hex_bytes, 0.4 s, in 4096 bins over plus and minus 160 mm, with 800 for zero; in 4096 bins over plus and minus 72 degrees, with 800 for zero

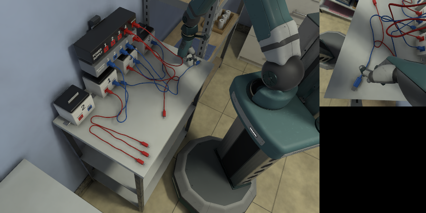R 200 803 858, 52 80 30, -70 60 -39, 0, tips 60 54 111, 21 45 120, 6 40 64. Base. Camera 841, 4 82 56, 100 -5 0

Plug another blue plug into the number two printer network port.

7E97A8910801787765FFF800800800800800800800800800800800800
